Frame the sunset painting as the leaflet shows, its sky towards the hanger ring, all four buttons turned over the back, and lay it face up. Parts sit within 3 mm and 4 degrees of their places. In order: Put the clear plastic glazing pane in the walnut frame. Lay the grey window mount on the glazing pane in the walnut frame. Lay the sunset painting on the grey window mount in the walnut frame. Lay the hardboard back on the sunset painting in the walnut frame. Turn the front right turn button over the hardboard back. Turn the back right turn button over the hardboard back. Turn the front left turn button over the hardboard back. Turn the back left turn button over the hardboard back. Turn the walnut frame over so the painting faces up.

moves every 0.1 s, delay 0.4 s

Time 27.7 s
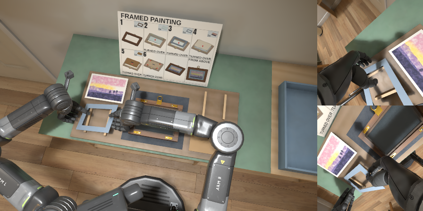C570 R446724322415550516551586500000t516543623i520554625m505552624r488549622l472551609e546674287 L410731328547588492587452485056t515489624i521417625m504418626r487418621l473416609e350682277

R551496499501499501500 L533499501499500491500
R552498499501499501500 L533499500498500490500e511497512
R553498499 L533499500498500490500
R553499500500499501500 L533499500499500490500
R553499500e533508472 L533500500499500491500
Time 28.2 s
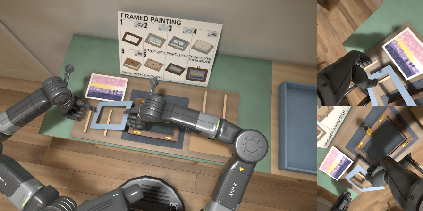C570 R465717322414549515550587500000t517541624i523553625m504551624r487548621l473550609e563672280 L420724329557581490580442486056t515489624i521418625m504418626r487418621l473416609e353680280

R552499500500499501500e529506472 L532500501498500491500
R547499499 L530499501498500491500
R541499499501499500500 L526499500499500492500
R530499499 L518499500499500495500
R519499499t500527487m500494497r501497498 L511499499500500497500
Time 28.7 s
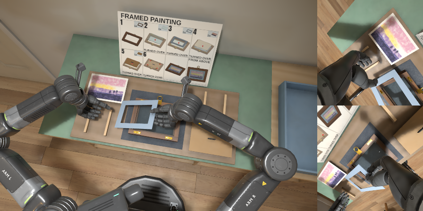C570 R492717323413548515548587502000t517541624i523553625m504551624r487548621l473550609e582677267 L437724330570571488569429488056t515489624i521418625m504418626r487418621l473416609e358679286

R508499499 L505499499500500498500
hold
hold
hold
hold
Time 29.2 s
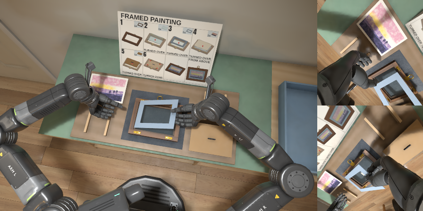C570 R510717323413547514548588503000t517541624i523553625m504551624r487548621l473550609e592680257 L449724330577562486561422489056t515489624i521418625m504418626r487418621l473416609e362681291

hold
R499499499
L499499499
hold
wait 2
R499503499500500502500t499526487i497482491m501494497r501496498
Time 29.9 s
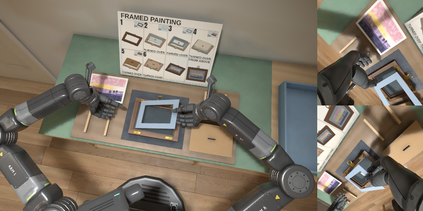C570 R510717323413547514548588503000t517542624i523553625m503551624r487548621l473550609e592680257 L449724330578561486560421489056t515489624i521418625m504418626r487418621l473416609e362681291

R499509499499500503500
R499515499499500505500
R499518499499501505500i501483492r501498499
R499517499499501504500
R500514499500500503500
R500509500t498528486i493484492 L500499499
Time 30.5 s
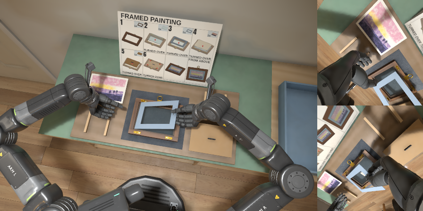C570 R510718323412546514546588503000t515542623i518554625m504550624r488547620l473550609e592682257 L449724330578561486560421489056t515489624i521418625m504418626r487418621l473416609e362681290

R500506500
R500502502
R501501502
hold
R500500500501500500500
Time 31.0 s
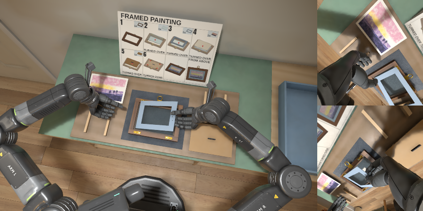C570 R509726323409540514541591502000t517540624i526550624m504550624r488550622l473550609e594687256 L449724330578561486560421489056t515489624i521418625m504418626r487418621l473416609e362681290

R500502498503500499500
R500504496504500499500
R500505495505500499500
R500505496505500499500
R500504496504500499500
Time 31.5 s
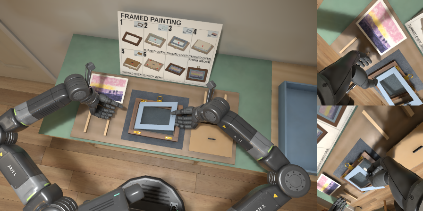C570 R509727324409540514541591502000t516541624i523552625m504550624r488549621l473550609e593688257 L449724330578561486560421489056t515489624i521418625m504418626r487418621l473416609e362681290

R499503497503500499500
Rt500527487r500495497
hold
hold
R500497499499500500500
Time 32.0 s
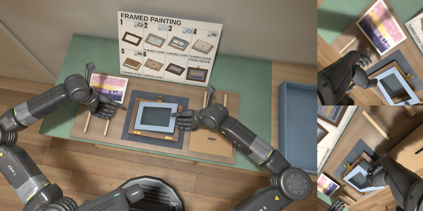C570 R509730323410540517542590509000t516541624i523552625m504551624r488549621l473550609e595689254 L449724330578561486560421489056t515489624i521418625m504418626r487418621l473416609e362681290

R500494499497500500500
R500491500494500499500
R500490500493500499500e493490509
R500489501492500499500
R500491500493500499500
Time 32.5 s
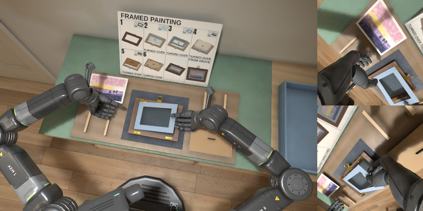C570 R509730323410541517542590510000t516541624i523552625m504550624r487548621l473550609e595689254 L449724330578561486560421489056t515489624i521418625m504418626r487418621l473416609e362681290

R499496500495499499500i497482491
R500501500497499499500
R500503500498500500500
R501503501
R501501502i499483492
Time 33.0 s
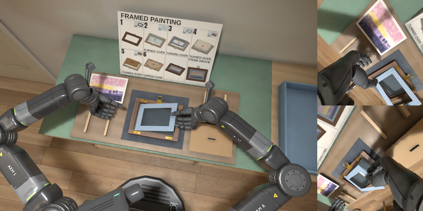C570 R509726323411544512544590499000t516541624i523552625m504550624r487548620l473550609e592685258 L449724330578561486560421489056t515489624i521418625m504418626r487418621l473416609e362681290

R501500502
R500500501501500500500i498482491
R500501499502500499500t499527487i495480490r502496498
R500502497503500499500
R500503496504500499500
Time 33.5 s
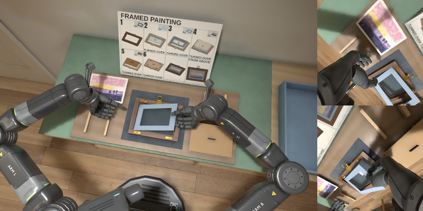C570 R509728324411544511544590497000t516541624i521553625m504550624r487547620l473550609e591685259 L449724330578561486560421489056t515489624i521418625m504418626r487418621l473416609e362681290

R500505495505500499500i498482491r500497498
R500505496505500499500
R500504496504500499500
R500502497503500499500i500483492
R500501498502500500500
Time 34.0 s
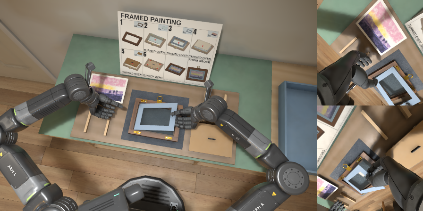C570 R509729324411545512545589500000t516541624i522552625m504550624r488548621l473550609e592686258 L449724330578561486560421489056t515489624i521418625m504418626r487418621l473416609e362681290

hold
Ri497481490
hold
hold
R500495499499500499500
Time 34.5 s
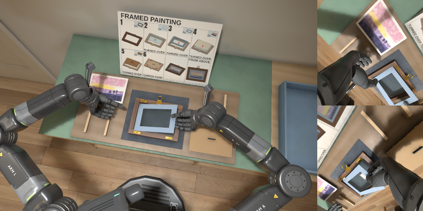C570 R509731323412545515546589506000t515541624i522553625m504550624r488548620l473550609e594687256 L449724330578561486560421489056t515489624i521418625m504418626r487418621l473416609e362681290

R499491499497501498500
R499486500496501497500
R499485501495502497500
R500490501496501497500
R500498500497501498500
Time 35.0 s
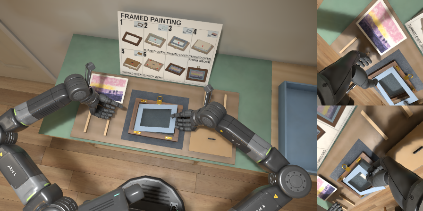C570 R510731323412545515546589505000t515541624i522553625m504550624r488548620l473550609e593687256 L449724330578561486560421489056t515489624i521418625m504418626r487418621l473416609e362681290

R501502501
R501502501
R501501502
R500500502
R500500501501500500500
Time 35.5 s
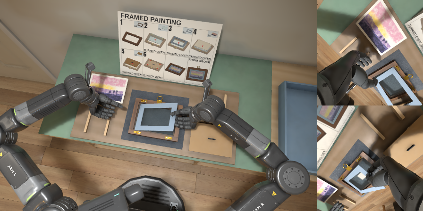C570 R509726323415550514550586498000t515541624i522552625m504550624r488548620l473550609e591683259 L449724330578561486560421489056t515489624i521418625m504418626r487418621l473416609e362681290

R500501499502500500500
R500502497503500499500
R500503496504500499500
R500504496505500499500
R500506496505500499500
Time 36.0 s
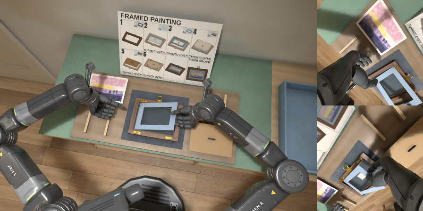C570 R509727324415550514550586498000t515541624i522552625m504550624r487548620l473550609e590684260 L449724330578561486560421489056t515489624i521418625m504418626r487418621l473416609e362681290

R500504496504500499500
R500503496503500499500
hold
hold
hold
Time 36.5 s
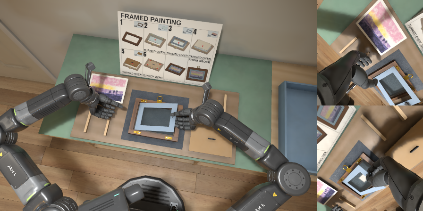C570 R509730323415550517551586505000t515541624i522552625m504550624r487549620l473550609e592685258 L449724330578561486560421489056t515489624i521418625m504418626r487418621l473416609e362681290

R499499499499501498500t500514495i499490496m501497499r501499499
R499499500498501496500t500501500i500499500m500499500r500499500
R497499500496501492500t500499500i500501500m500501500r500501500l500501500
R495500500495502489500t500499500i500502500m500502500r500501500l500502500e483483518
R494499501494503487500t500499499i500502499m500502499r500503500l500503500e480480520
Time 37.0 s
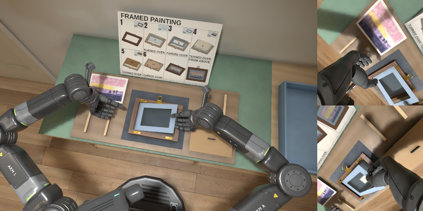C570 R509731323415550518552585507000t515541624i522552625m504551624r487549620l473550609e593685257 L449724330578561486560421489056t515489624i521418625m504418626r487418621l473416609e362681290

R494499501494503486500t500498499i500502499m500503499r500503500l500504500e477483522 L500499499
R494500501493503486500t499491500i500509500m500510500r499512500l499513501
R494500501493503486500t499483500i500514501m500515501r500515500l501520500
R494500501493503486500i499512501l501518500
R494501500493502486500t500493500m500508500r501509501l501509499
